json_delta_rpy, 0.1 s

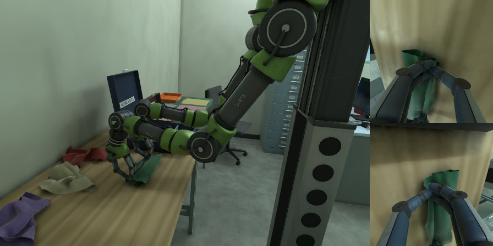R 555 -121 851, -37 0 -93, -93 0 37, 0, tips 0 -7 145, 12 4 146, -12 4 147. L 567 74 851, -37 0 -93, 93 0 -37, 0, tips 0 6 145, 12 -4 147, -12 -5 147. Base. Camera 219 847 1356, 15 -94 -31, -98 -18 5

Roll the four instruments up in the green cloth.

{}
